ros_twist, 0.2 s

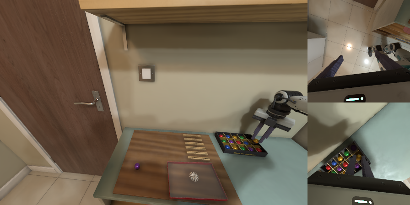R 317 -716 67, 0 0 -100, -96 -30 0, 21. L 271 400 196, 0 0 -100, 0 -100 0, 128. Base. Head -21 30. Camera 154 -32 530, 81 -31 -50, -36 -93 0

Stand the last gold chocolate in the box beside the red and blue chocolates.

right_twist: {linear: {x: -0.001, y: 0.005, z: -0.060}, angular: {x: 0.00, y: 0.00, z: 0.00}}
right_gripper: {position: 0.019}
left_twist: {linear: {x: 0.000, y: 0.000, z: 0.000}, angular: {x: 0.00, y: 0.00, z: 0.00}}
left_gripper: {position: 0.128}
cmd_vel: {linear: {x: 0.000, y: 0.000}, angular: {z: 0.00}}
head: {pan: 0.00, tilt: 0.00}
